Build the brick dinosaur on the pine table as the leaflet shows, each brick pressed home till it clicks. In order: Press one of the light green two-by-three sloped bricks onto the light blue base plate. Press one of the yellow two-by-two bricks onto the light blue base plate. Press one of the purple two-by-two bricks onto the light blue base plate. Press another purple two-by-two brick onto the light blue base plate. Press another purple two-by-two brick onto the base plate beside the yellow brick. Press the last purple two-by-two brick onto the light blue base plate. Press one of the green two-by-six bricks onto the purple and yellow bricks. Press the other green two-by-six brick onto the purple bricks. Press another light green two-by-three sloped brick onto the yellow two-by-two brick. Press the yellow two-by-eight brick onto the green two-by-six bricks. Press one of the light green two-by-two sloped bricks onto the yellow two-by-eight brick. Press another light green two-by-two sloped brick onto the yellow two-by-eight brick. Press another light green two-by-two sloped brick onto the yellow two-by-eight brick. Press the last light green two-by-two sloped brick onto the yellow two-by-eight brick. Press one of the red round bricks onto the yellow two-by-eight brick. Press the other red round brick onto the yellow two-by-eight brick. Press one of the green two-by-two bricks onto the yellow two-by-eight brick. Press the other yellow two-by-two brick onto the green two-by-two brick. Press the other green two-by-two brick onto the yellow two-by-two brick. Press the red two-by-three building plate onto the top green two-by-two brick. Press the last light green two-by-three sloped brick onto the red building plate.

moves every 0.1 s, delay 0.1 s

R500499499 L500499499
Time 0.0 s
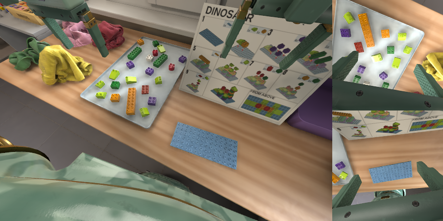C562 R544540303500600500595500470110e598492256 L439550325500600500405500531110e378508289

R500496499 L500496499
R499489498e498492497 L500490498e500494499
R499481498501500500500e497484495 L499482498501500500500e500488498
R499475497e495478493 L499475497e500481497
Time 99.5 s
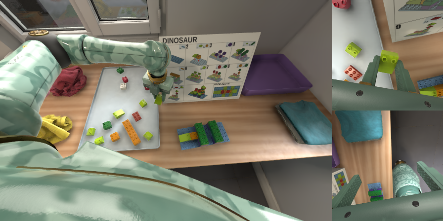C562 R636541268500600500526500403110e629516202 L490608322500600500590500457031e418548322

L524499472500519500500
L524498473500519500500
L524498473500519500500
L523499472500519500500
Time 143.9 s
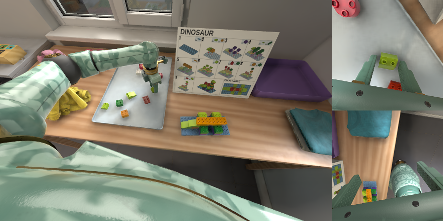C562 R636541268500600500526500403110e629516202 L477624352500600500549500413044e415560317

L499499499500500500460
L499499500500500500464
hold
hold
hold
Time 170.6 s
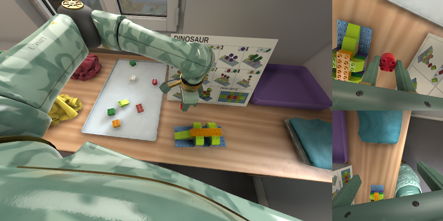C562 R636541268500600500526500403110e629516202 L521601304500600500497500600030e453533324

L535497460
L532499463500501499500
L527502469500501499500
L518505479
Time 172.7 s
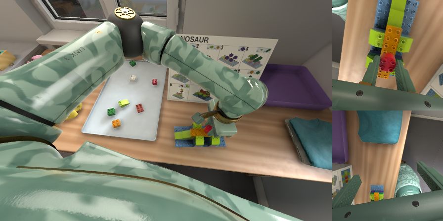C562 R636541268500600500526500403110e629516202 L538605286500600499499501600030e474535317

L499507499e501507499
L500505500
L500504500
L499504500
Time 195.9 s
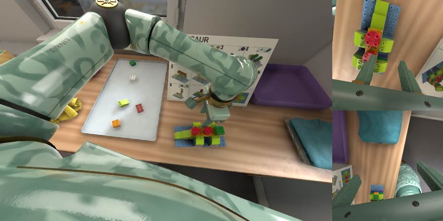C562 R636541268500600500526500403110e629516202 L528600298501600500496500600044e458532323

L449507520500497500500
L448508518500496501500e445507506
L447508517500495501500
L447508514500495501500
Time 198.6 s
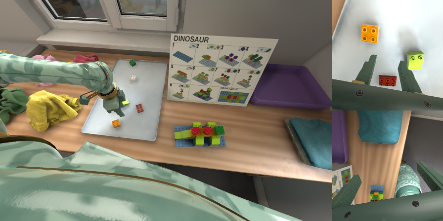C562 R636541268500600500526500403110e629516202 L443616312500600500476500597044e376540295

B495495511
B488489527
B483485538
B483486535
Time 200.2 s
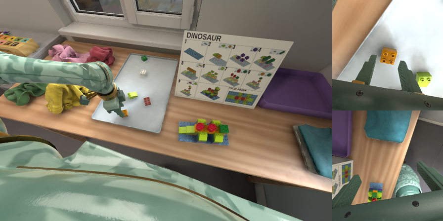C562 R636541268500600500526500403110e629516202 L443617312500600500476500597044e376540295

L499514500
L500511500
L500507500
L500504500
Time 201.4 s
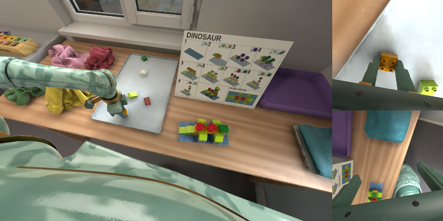C562 R636541268500600500526500403110e629516202 L442623312500600500475500597031e377542296

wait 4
L500492500
L501483500
L509474500
L520469501500501500500
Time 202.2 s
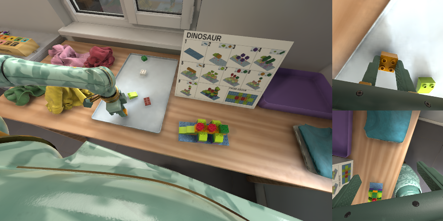C562 R636541268500600500526500403110e629516202 L443618312500600500475500597031e377540296

L534473501
L545480502500502500500
L549487501500503500500
L551491499500503500500e549494535
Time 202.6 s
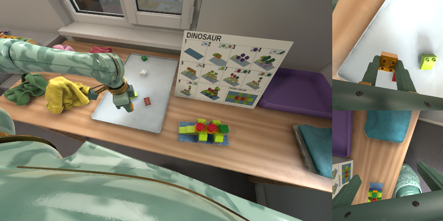C562 R636541268500600500526500403110e629516202 L459608314500600500477500597031e392538310

L551493498500503500500e552492531
L551493496500504500500
L551492494500505499500
L551492493500506499500
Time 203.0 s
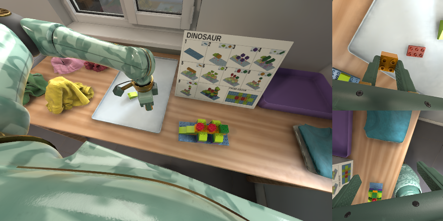C562 R636541268500600500526500403110e629516202 L482605313499600500483500598031e415535322

L550492491500506499500
L550492489500506499500
L550492488500507499500
L549492486500507500500
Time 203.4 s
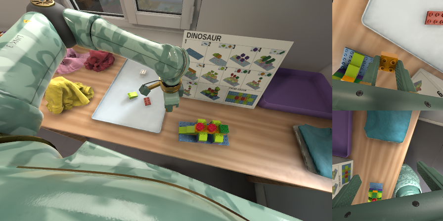C562 R636541268500600500526500403110e629516202 L507601308499600500493500600031e439532326

L548493484500506500500
L548493483500506499500
L548492482500506499500
L547492480500505499500
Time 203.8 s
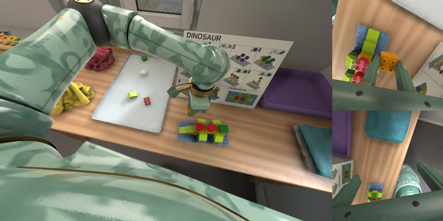C562 R636541268500600500526500403110e629516202 L526599302499600499501501600031e461531322

L546493478500504499500
L545495477500504499500
L540497479501503499500e538506479
L533500482501502499500e530508481
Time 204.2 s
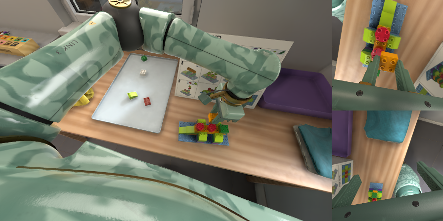C562 R636541268500600500526500403110e629516202 L548596292499600500508501600031e480531313

L522504488e520507486
L512506493500501499500e510506492
L505505497
hold
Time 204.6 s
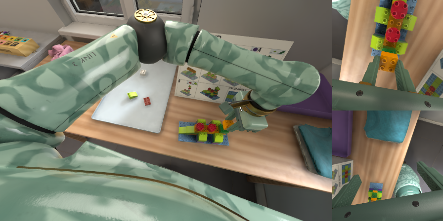C562 R636541268500600500526500403110e629516202 L555598288500600500509500600031e487534309

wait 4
L499500500
hold
L499499500
hold
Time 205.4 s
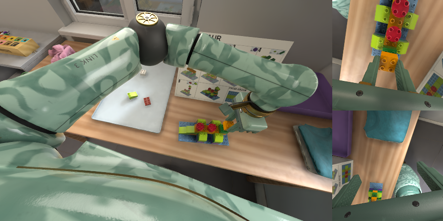C562 R636541268500600500526500403110e629516202 L555598288500600500509500600031e487534309

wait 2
L499503501
L499507502
L499508501500499500500
L500508500
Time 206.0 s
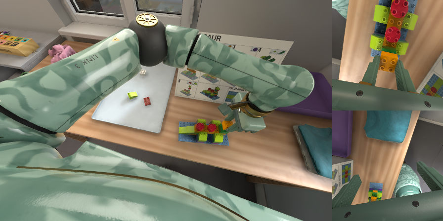C562 R636541268500600500526500403110e629516202 L554600288500600500509500600031e486535309

L500507499
L500505499
L500503500
L499504500
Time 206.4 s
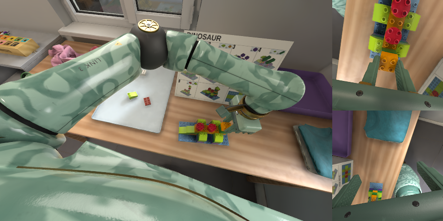C562 R636541268500600500526500403110e629516202 L555603288500600500509501600031e487537309

L499507500
L499510500
L499512500
L500514500
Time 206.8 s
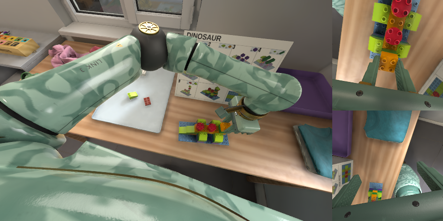C561 R636541268500600500526500403110e629516203 L555604289500600500509500600031e487538309

L499514500
hold
L499509500
hold
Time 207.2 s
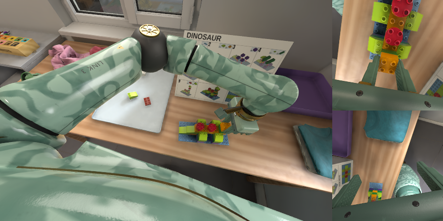C561 R636541268500600500526500403110e629516203 L555605289500600500509500600031e487539309

hold
L499505500
L499502500500500500510
L499501500500500500504
hold
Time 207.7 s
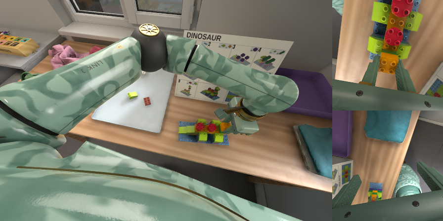C562 R636541268500600500526500403110e629516202 L554605288500600500509500600035e486538309

hold
hold
hold
L500491500
L498482501
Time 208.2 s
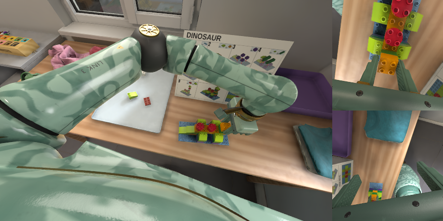C562 R636541268500600500526500403110e629516202 L555604288500600500509500600035e486537309

L489475507
L478472516500501501506
L467482525
L459495531500502500500
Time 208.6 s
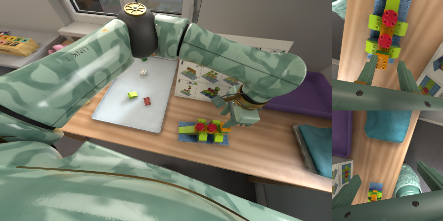C562 R636541268500600500526500403110e629516202 L544594297500600500510500600041e477530315

L456503534499502500500
L456506534499503501500
L456507533500504501500
L456507533500504500500
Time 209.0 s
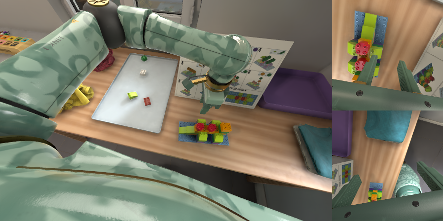C562 R636541268500600500526500403110e629516202 L524597311500600499515501599041e457532323

L456507534500504500500
L456506534500505501500
L456506533500506501500
L457507533501507500500
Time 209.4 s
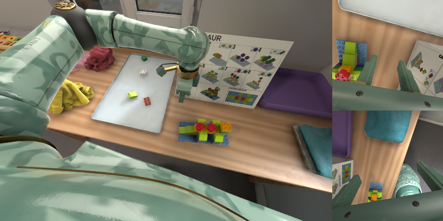C562 R636541268500600500526500403110e629516202 L507599324500600499521501598041e436536326

L457507534501507500500
L457507534500507500500
L457506534500507500500
L457506533501507500500
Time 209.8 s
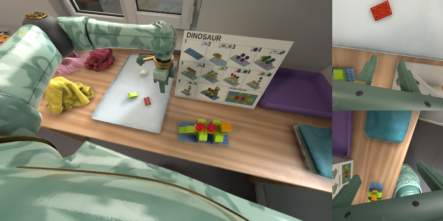C562 R636541268500600500526500403110e629516202 L488602339500600499532501595041e418540323

L457506533501507500500
L457507533500507501500
L457507534501507500500
L457507534501507500500
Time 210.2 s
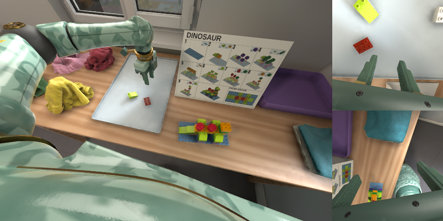C562 R636541268500600500526500403110e629516202 L469606353500600500542500591041e406543318

L457506533501506500500
L458506533501505500500
L458506533501505500500
L457506534501505500500
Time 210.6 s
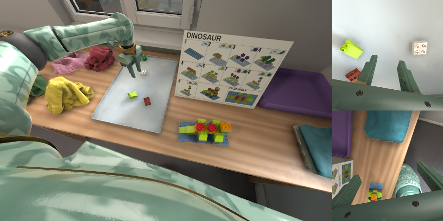C562 R636541268500600500526500403110e629516202 L450608367500600500550500587041e401545315

L457507534501504500500
L458507534501503501500
L463509530501502501500
L469511526501502500500
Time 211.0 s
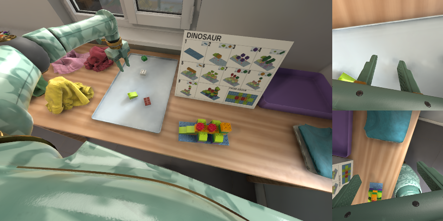C562 R636541268500600500526500403110e629516202 L431612381500600499554501584041e403548316

L479511518
L489510509
L497505504501501501500
L500501501
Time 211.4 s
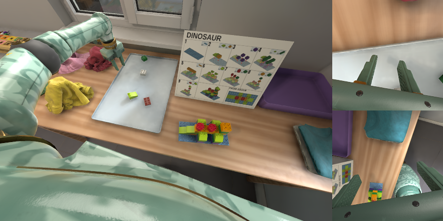C562 R636541268500600500526500403110e629516202 L425616386500600500555500583041e407550317

hold
hold
hold
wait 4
B501503496
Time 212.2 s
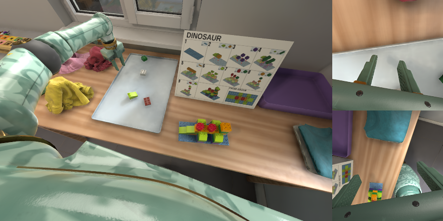C562 R636541268500600500526500403110e629516202 L425616386500600500555500583041e407550317

B503513483
L500500500 B507526465
B511537450
B514544441
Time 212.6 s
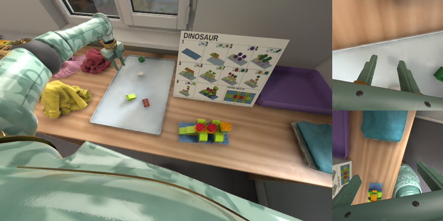C561 R636541268500600500526500403110e629516203 L425616386500600500555500583041e407550318

L500500500 B514547437
B513545440
B511538449
B508528463
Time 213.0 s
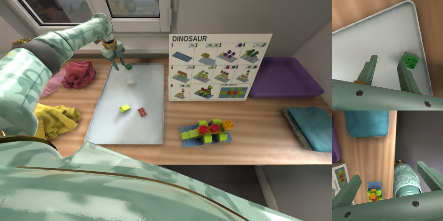C562 R636541268500600500526500403110e628516201 L425616386500600500555500583041e408550320

B504515480
hold
hold
hold
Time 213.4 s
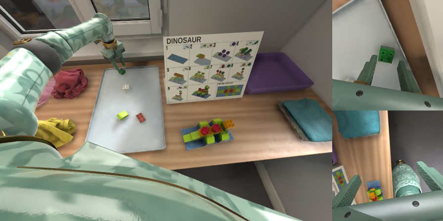C562 R636541268500600500526500403110e629516202 L425616386500600500555500583041e407550318

hold
hold
hold
L500500499
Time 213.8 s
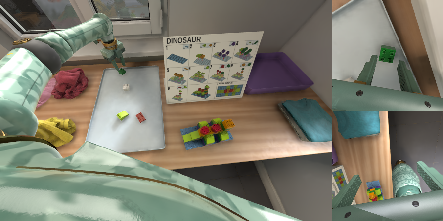C562 R636541268500600500526500403110e629516202 L425616386500600500555500583041e407550317

L499504499500499500500
L497509499
L497512499500499500500
L497514499
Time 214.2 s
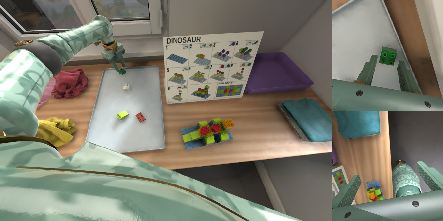C562 R636541268500600500526500403110e629516202 L424620386500600500554500584041e407552317

L498512499
L500508500
hold
hold
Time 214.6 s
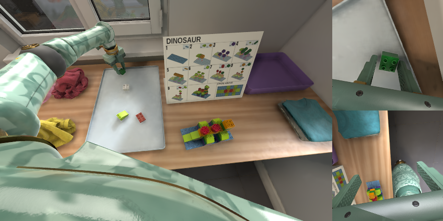C562 R636541268500600500526500403110e629516202 L424624386500600500554500584041e408553317

L499499500500500500460
hold
hold
L500500499
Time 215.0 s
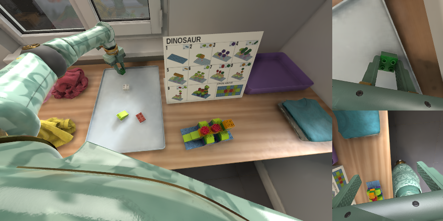C562 R636541268500600500526500403110e629516202 L424624386500600500554500584031e409553317

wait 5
L499500499
hold
hold
hold
L500493500
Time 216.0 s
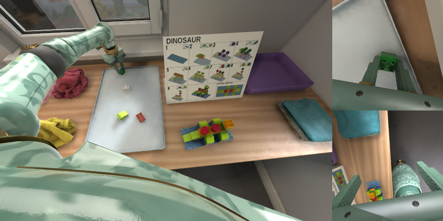C562 R636541268500600500526500403110e629516202 L423624386500600500554500584031e408553317

L501484498
L506472492
L513466484
L522471474500501499500
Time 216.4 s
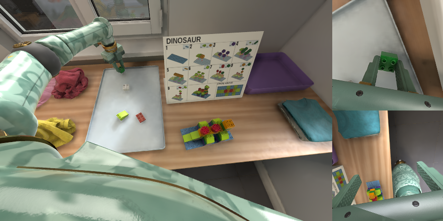C562 R636541268500600500526500403110e629516202 L426613383499600501554500584031e402549315

L530480465499502499500
L534488461499503500500
L536492460499504500500e492492497
L538493461498505500500e497493499
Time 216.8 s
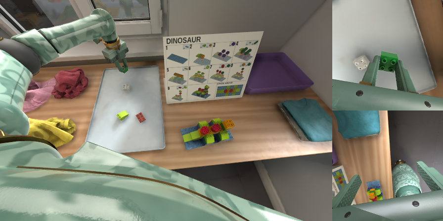C562 R636541268500600500526500403110e629516202 L439607369500600501557499582031e395546312

L538493462498505499500
L539493462499506500500
L540493462499507500500
L540493464499508500500
